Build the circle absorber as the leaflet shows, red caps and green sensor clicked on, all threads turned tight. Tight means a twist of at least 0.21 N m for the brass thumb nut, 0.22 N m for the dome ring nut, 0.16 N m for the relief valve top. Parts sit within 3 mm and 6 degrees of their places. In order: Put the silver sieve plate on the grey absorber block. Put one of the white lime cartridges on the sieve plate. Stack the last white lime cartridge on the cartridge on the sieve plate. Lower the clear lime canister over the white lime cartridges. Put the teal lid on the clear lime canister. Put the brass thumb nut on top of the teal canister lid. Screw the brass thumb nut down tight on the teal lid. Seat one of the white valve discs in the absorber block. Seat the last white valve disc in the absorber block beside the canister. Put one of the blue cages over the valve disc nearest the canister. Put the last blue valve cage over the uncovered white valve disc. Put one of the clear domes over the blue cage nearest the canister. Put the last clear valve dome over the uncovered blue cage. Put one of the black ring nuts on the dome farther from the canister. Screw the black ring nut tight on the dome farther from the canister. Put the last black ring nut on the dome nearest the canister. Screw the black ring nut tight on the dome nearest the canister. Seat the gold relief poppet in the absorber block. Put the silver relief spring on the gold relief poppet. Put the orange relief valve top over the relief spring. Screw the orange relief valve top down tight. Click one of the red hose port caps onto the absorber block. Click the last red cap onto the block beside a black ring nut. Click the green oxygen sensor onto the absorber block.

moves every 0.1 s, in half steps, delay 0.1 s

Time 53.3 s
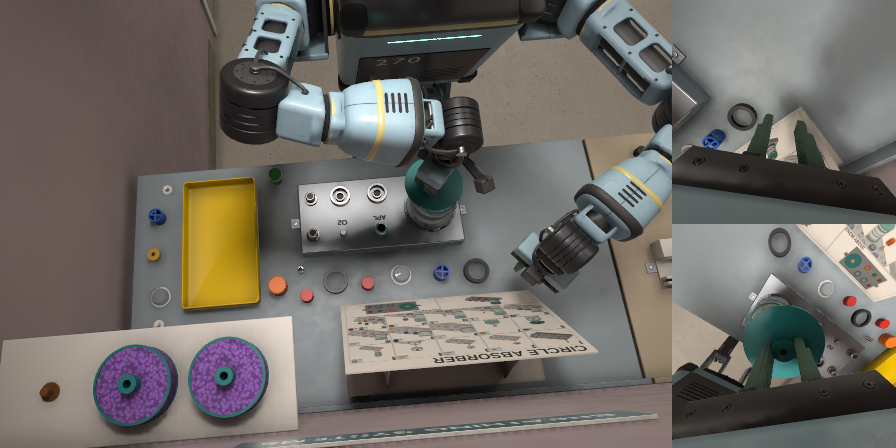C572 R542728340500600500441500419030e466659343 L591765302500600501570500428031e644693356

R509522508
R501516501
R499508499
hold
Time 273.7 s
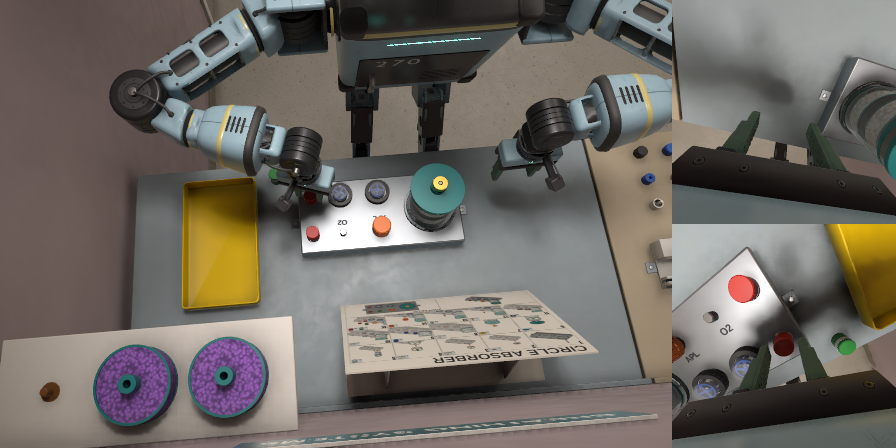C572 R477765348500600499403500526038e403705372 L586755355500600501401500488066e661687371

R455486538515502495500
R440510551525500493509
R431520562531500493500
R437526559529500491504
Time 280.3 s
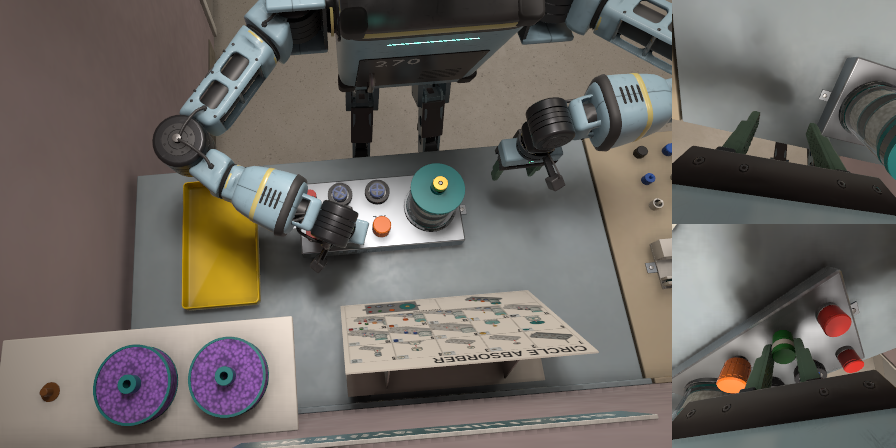C572 R496769328507597525404500527028e424709350 L586755355500600501401500488066e661687371

R499524501
R499528501
R499500499
hold
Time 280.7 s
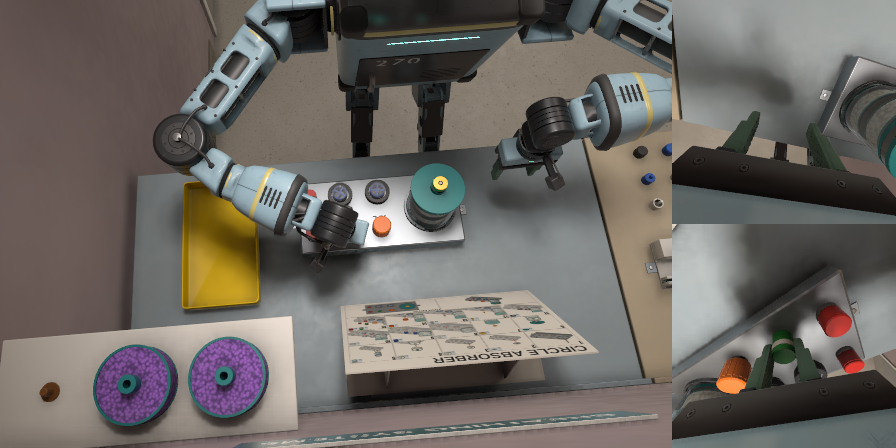C572 R496770328507597525404500527028e424709350 L586755355500600501401500489066e661687371

hold
hold
hold
hold
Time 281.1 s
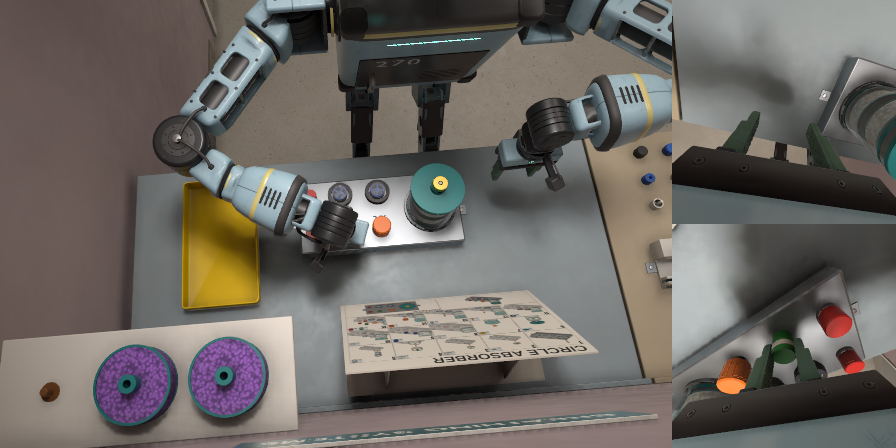C572 R496770328507597525404500527028e424709350 L586755355500600501401500488066e661687371

R499498501
R499496501
hold
hold
R500500500500500500500
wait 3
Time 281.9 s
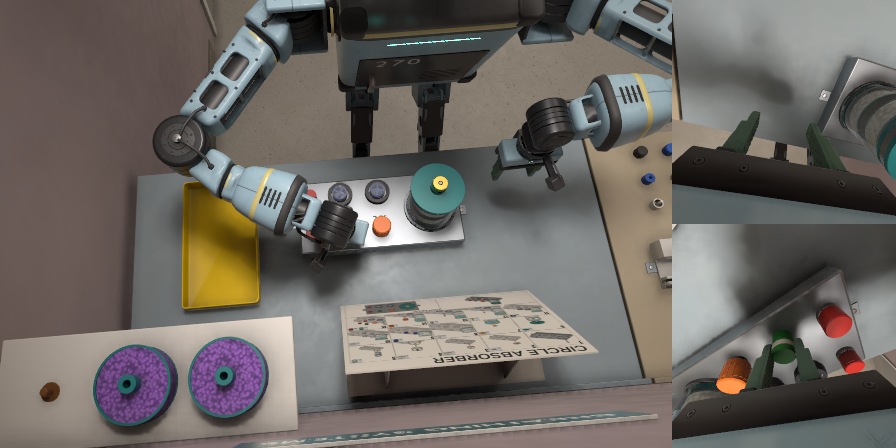C572 R496770328507597525404501527028e424709350 L586755355500600501401500488066e661687371

R499500501500500500512
hold
hold
hold
R500494500
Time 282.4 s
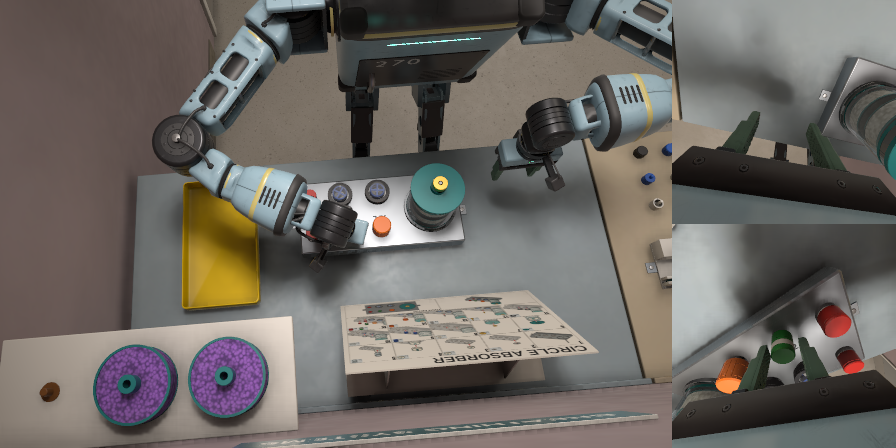C572 R496770329507597525404501527040e424709350 L586755355500600501401500488066e661687371

R500476500
R495460493
R486452480496496502500
R477446463490486502500
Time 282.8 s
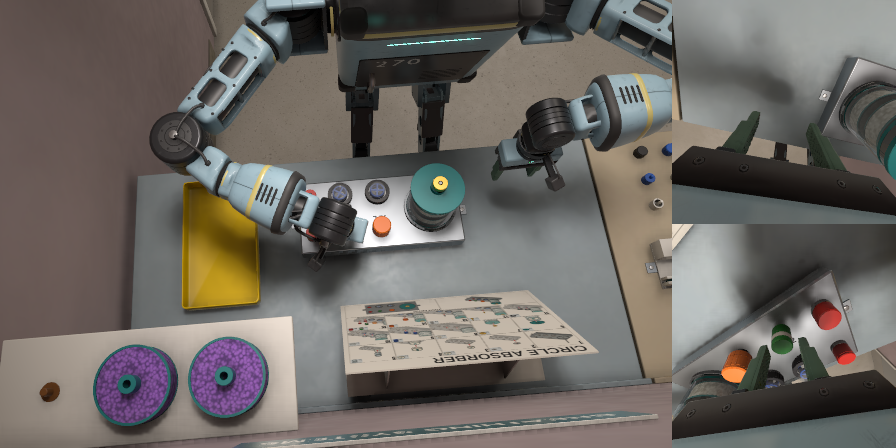C572 R495763327507597524404501526040e423707350 L586755355500600501401500488066e661687371

R467440447483474504500
R462438434475466504500
R459438431472464502500
R461444436476468500500
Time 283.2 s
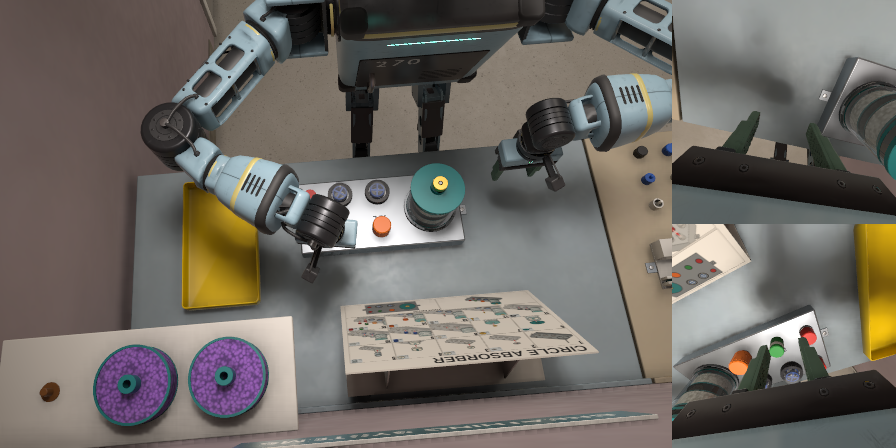C572 R488750315502599510400501506040e422700350 L586755355500600501401500488066e661687371

R466458445486480501500e492474506
R475474456493490502500
R484494470
R492506485
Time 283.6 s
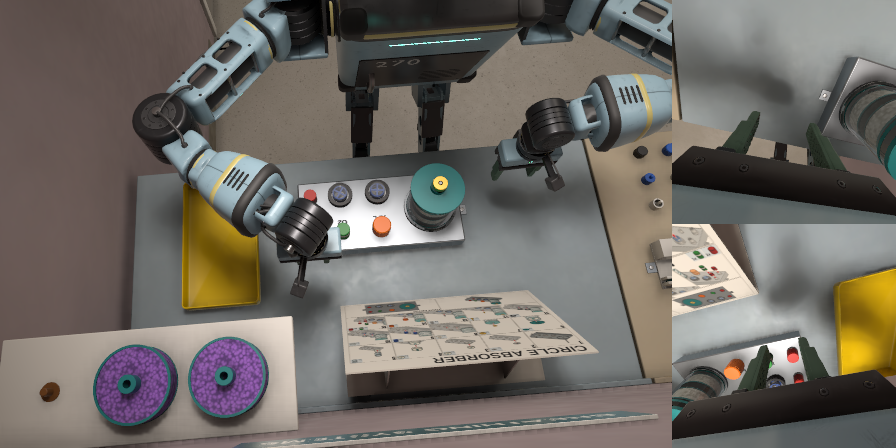C572 R481742304501600500400501492040e421695352 L586755355500600501401500488066e661687371

R496506496
hold
R500500500
hold
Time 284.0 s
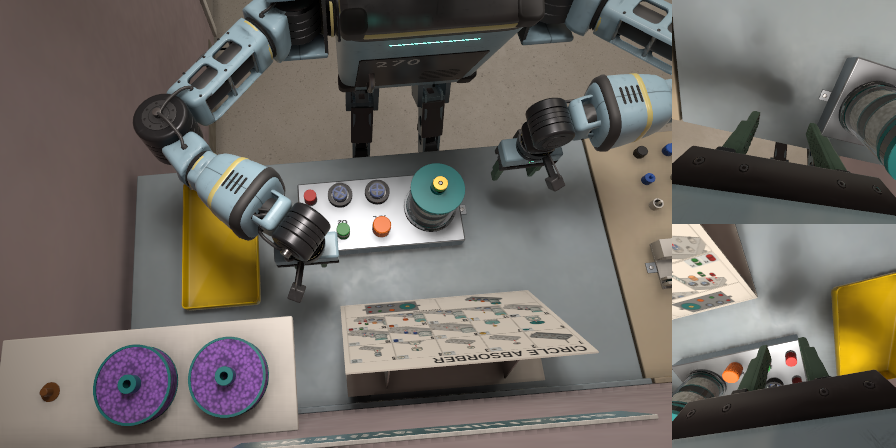C572 R480743303500600500400500492040e421696352 L586755355500600501401500488066e661687371

hold
hold
hold
hold
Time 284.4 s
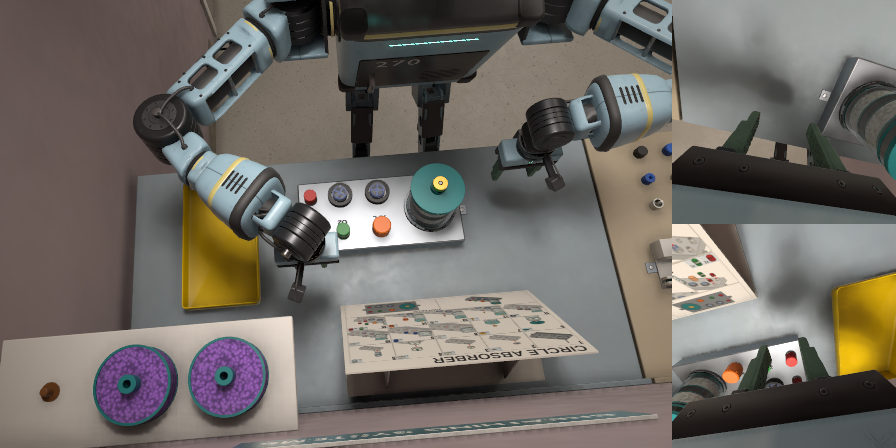C572 R480743303500600500400500492040e421696352 L586755355500600501401500488066e661687371

hold
hold
hold
hold
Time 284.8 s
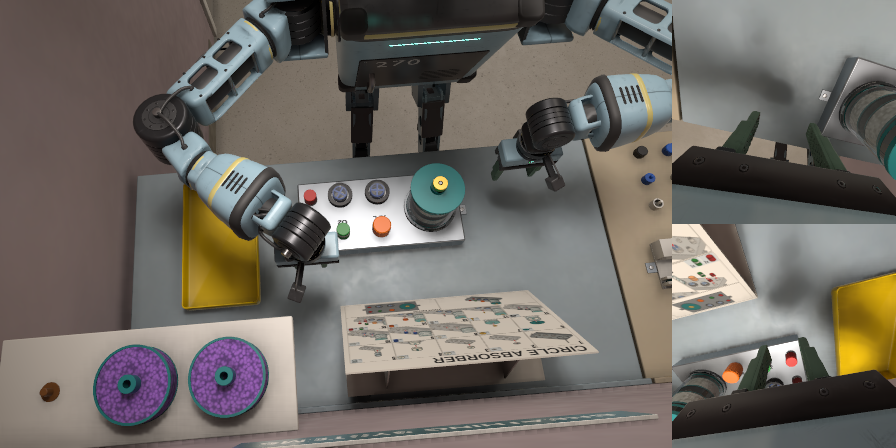C572 R480743303500600500400500492040e421696352 L586755355500600501401500488066e661687371

done
